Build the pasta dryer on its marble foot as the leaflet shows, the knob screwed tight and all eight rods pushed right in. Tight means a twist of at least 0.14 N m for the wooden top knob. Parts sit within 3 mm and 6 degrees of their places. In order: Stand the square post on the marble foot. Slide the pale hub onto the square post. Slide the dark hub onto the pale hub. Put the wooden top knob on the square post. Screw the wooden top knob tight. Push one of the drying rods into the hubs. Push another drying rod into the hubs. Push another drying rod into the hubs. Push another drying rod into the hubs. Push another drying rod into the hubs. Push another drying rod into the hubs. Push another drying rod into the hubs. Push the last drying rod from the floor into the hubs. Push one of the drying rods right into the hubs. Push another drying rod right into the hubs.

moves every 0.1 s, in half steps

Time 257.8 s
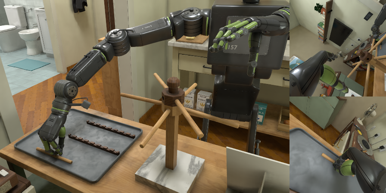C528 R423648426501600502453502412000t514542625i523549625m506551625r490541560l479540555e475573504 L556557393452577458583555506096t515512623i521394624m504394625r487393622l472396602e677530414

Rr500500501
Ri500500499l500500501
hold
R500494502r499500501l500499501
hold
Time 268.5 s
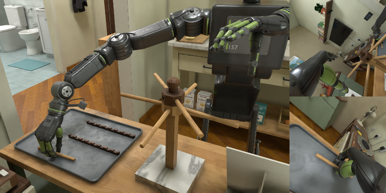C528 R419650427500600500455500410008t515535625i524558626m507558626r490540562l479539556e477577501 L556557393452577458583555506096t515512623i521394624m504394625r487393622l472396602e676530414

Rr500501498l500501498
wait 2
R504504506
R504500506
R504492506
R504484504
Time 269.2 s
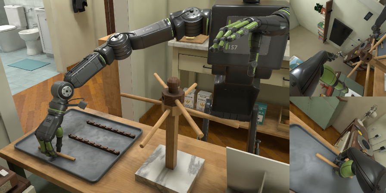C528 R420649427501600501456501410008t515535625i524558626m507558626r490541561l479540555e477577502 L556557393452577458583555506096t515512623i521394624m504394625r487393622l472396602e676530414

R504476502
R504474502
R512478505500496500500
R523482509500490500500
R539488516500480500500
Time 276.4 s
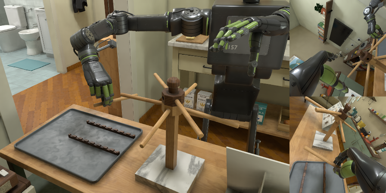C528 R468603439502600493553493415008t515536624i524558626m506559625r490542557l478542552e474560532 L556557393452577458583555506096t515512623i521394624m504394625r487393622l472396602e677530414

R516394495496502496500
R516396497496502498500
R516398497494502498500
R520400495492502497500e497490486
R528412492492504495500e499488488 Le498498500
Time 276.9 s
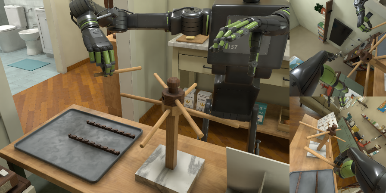C528 R472575438505599487551486415008t515536624i524558626m506559625r490542557l478542552e474558530 L556557393452577458583555506096t515512623i521394624m504394625r487393622l472396602e677530414

R547434487488506493500
R567458484482506493500
R583478479477508491500
R595492474475508490500
R600498471473508488500
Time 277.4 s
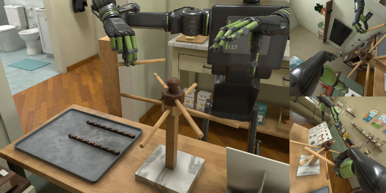C528 R493567430511594468543467416008t515536624i524558626m506559625r490542557l478542552e474556534 L556557393452577458583555506096t515512623i521394624m504394625r487393622l472396602e677530414

R598500472473510488500
R598502474473510488500
R598502474473510488500r500501499
R593500476475508490500
R585500478479506491500
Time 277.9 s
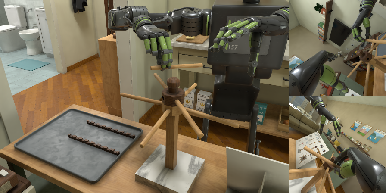C528 R518568422516583446531444423008t515536624i524558626m506559625r490543557l478542552e474557534 L556557393452577458583555506096t515512623i521394624m504394625r487393622l472396602e676530414

R577500479479506491500
R573502481481506491500
R571504483481506491500
R567512484479508491500
R563526484479508491500e504564444
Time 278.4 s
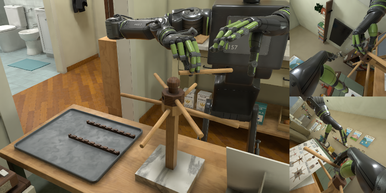C528 R536570416518572433523431432008t515536624i524558626m506559625r490543557l478542552e473563522 L556557393452577458583555506096t515512623i521394624m504394625r487393622l472396602e676530414

R559536484479508489500
R545548485479508489500
R527550486482506493500
R505540490488504497500
R487524491494502498500
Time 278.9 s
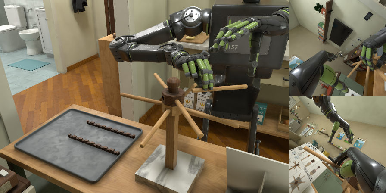C528 R545582411519558421514419443008t515536624i524558626m506559625r490543557l478542552e477584515 L556557393452577458583555506096t515512623i521394624m504394625r487393622l472396602e676530414

R484508495
R486500497
R494498498
R500498500
R502498502498502500500
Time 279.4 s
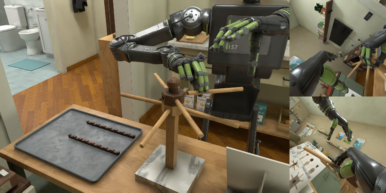C528 R542583410519558421514418444008t515536624i524558626m506559625r490543557l478542552e477584517 L556557393452577458583555506096t515512623i521394624m504394625r487393622l472396602e676530414

R502498502
hold
R502496502500498500500
R498498502502496498500
R494500502502496496500
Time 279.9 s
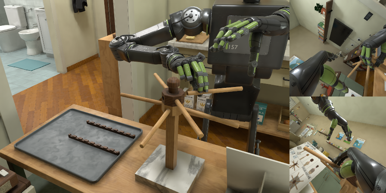C528 R541583410521558421513418444008t515536624i524558626m506559625r490543557l478542552e477583517 L556557393452577458583555506096t515512623i521394624m504394625r487393622l472396602e676530414

R494500502502494494500
R496500502
R498500502500498498500
hold
hold
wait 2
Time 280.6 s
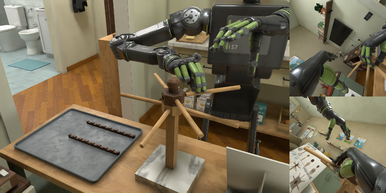C528 R540583410525557422512418444008t515536624i524558626m506559625r490543557l478542552e477583519 L556557393452577458583555506096t515512623i521394624m504394625r487393622l472396602e676530414

R498498500
R496496500
R496498500
R498498500
R498498500
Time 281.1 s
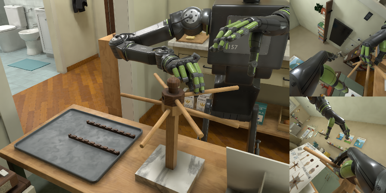C528 R539583409525557422512418444008t515536624i524558626m506559625r490543557l478542552e477582520 L556557393452577458583555506096t515512623i521394624m504394625r487393622l472396602e676530414

R498498500
R498498500
R498498502
R498498502
R500496500
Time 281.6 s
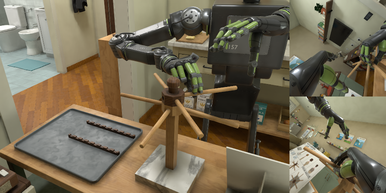C528 R538583409525557422512418444008t515536624i524558626m506559625r490543557l478542552e476582521 L556557393452577458583555506096t515512623i521394624m504394625r487393622l472396602e676530414

R500496500
R500498500
R498498500
hold
R500498502
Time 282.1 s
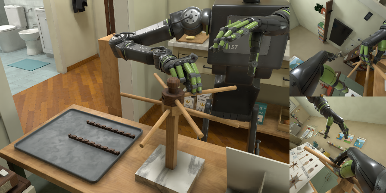C528 R537583409525557422512418444008t515536624i524558626m506559625r490543557l478542552e476582521 L556557393452577458583555506096t515512623i521394624m504394625r487393622l472396602e676530414

R500498502
R500498500
R500498500
R500498502
R498498500
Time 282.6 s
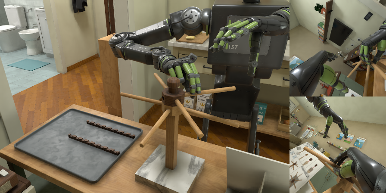C528 R536583409525557422512418444008t515536624i524558626m506559625r490543557l478542552e476581521 L556557393452577458583555506096t515512623i521394624m504394625r487393622l472396602e676530414

R496498500
R496496500
R494496500
R494496498500500498500
R494498498
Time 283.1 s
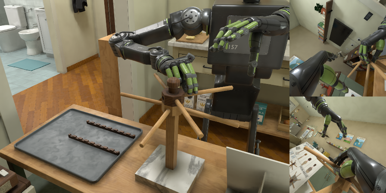C528 R534583408525557422512418444008t515536624i524558626m506559625r490543557l478542552e476581522 L556557393452577458583555506096t515512623i521394624m504394625r487393622l472396602e676530414

R496498500502500498500
R496496500
R496496500
R496498500
R496498500
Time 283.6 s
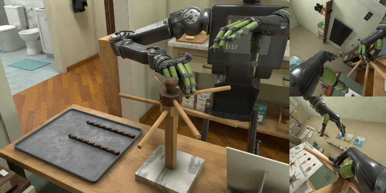C528 R532583408526557422511418443008t515536624i524558626m506559625r490543557l478542552e476580522 L556557393452577458583555506096t515512623i521394624m504394625r487393622l472396602e676530414

R496498500
hold
hold
Ri500496499m500497499
Rt500504499i500498499m500499499
Rt500499500i499500500m500501500
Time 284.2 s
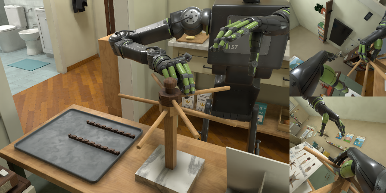C528 R532583408526558422511418443009t515535624i524559626m507559625r490543557l478542552e476580523 L556557393452577458583555506096t515512623i521394624m504394625r487393622l472396602e676530414

Rt500497500i499502500m500502500
Rt500496500i500504500m500504500
R504498502t500493500i500508500m500507500r500499502l500499501
Rm500505500r500500504l500500503
Ri500504500m500503500r500498506l501498505
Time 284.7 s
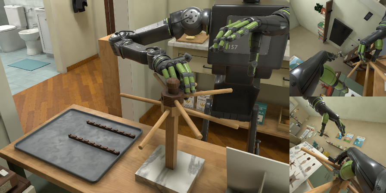C528 R532583407526557422511418443024t515528625i523567626m507566625r490542559l478541554e476580523 L556557393452577458583555506096t515512623i521394624m504394625r487393622l472396602e676530414

Rt500499500r500499503l500499503
Rr500499503
Rr500499504l500500502
hold
R506498504r500499505
R506494506r499500505l501500502
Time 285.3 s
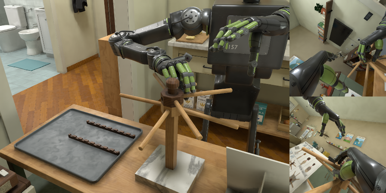C528 R532583408526557422511418443024t515527625i524567626m507566625r490540566l478540558e476580523 L556557393452577458583555506096t515512623i521394624m504394625r487393622l472396602e676530414

R503490512
R499484522500498500500r500500499
R496478530l500499501
R494478538500494498500
R499482544502486496500
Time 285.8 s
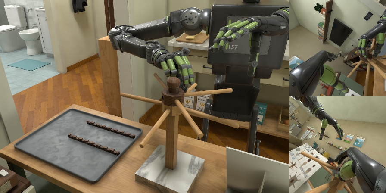C528 R531579414528557423512418444024t515527625i524567626m507566625r490539567l479539560e475574529 L556557393452577458583555506096t515512623i521394624m504394625r487393622l472396602e676530414

R505486542504480496500r500501499e499462540
R510492537504478498500e504480528
R512498533504478498500
R512500535506476496500
R513498545508470493500e516544531
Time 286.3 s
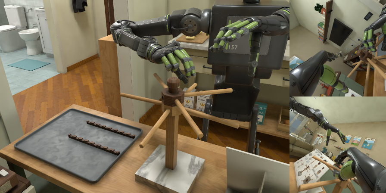C528 R534578424545559433521420444024t515527625i524567626m507566625r490540566l479539560e477572538 L556557393452577458583555506096t515512623i521394624m504394625r487393622l472396602e676530414

R518496555508466493500e520550529
R526498564506466494500
R535496572506466494500
R541496578508464493500
R545498579508464493500
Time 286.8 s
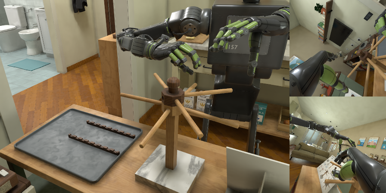C528 R543578443567560455534422447024t515527625i524567626m507566625r490540566l479539560e482583547 L556557393452577458583555506096t515512623i521394624m504394625r487393622l472396602e676530414

R547504577506466494500
R547516569506470496500
R546536555504476496500
R545560541502484496500e523532517
R544578529502490498500e525534514
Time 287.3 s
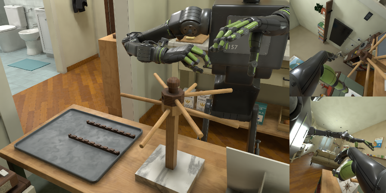C528 R555587460578558475543423453024t515527625i524567626m507566625r490540566l479539560e488590553 L556557393452577458583555506096t515512623i521394624m504394625r487393622l472396602e676530414

R543588521502494500500e523532509
R541590519500494500500e524534506
R541592519500494500500e528538506
R541590519e530538506
R541588519502496502500e532540504
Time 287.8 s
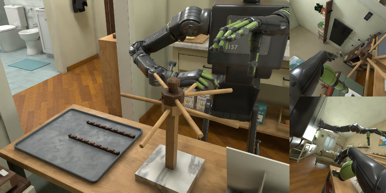C528 R565610465580557480544422455024t515527625i524567626m507566625r490540566l479539560e496601555 L556557393452577458583555506096t515512623i521394624m504394625r487393622l472396602e676530414

R537584518502494500500
R531570516
R523548511500498502500
R512526507
R506510504
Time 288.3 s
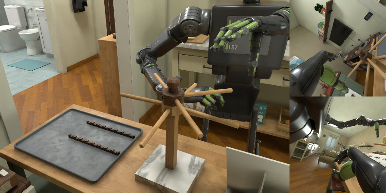C528 R573629468580557482545423456024t515527625i524567626m507566625r490540566l479539560e503608555 L556557393452577458583555506096t515512623i521394624m504394625r487393622l472396602e676530414

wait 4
R500498502
hold
R500498502
hold
hold
hold
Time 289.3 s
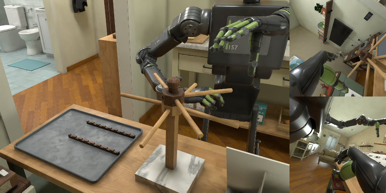C528 R573630469580557483545423455024t515527625i524567626m507566625r490540566l479539560e503608556 L556557393452577458583555506096t515512623i521394624m504394625r487393622l472396602e676530414

B500502500
B500506499
B500510498
B501514497
B501519496
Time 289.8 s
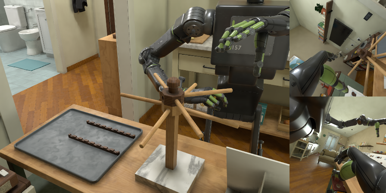C528 R577630467580557482545423455024t515527625i524567626m507566625r490540566l479539560e507608555 L560557392452577458583555506096t515512623i521394624m504394625r487393622l472396602e680530413

B501523495
B501527494
B501531493
B501535492
B501538492
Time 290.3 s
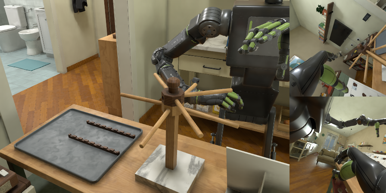C528 R592630462580557480544423454024t515527625i524567626m507566625r490540566l479539560e524608552 L573557387451577460583555504096t515512623i521394624m504394625r487393622l472396602e692530406

B501541491
B502545490
B502549489
B502552489
B502555489
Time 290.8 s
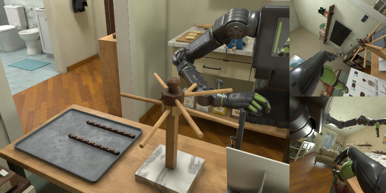C528 R615630454579557477542423452024t515527625i524567626m507566625r490540566l479539560e549608547 L593557380449577462583555500096t515512623i521394624m504394625r487393622l472396602e712530394

B503557488
B503559487
B502561487
B502564486
B503566486
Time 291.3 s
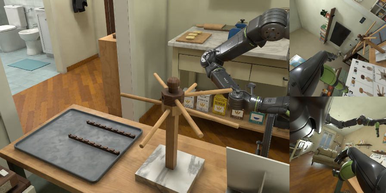C528 R641630444578557473540423450024t515527625i524567626m507566625r490540566l479539560e583608538 L615557370447577464583555496096t515512623i521394624m504394625r487393622l472396602e737530377

B503567485
B503568485
B503569485
B503570485
B503570485
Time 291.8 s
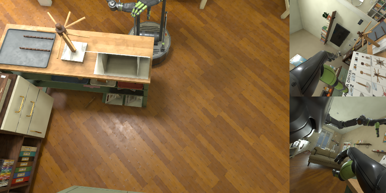C572 R502813529582557501554423467024t515527625i524567626m507566625r490540566l479539560e411791598 L502740451462577448580555525096t515512623i521394624m504394625r487393622l472396602e611713500

B503571485
B503571485
B503570485
B503568485
B503568485
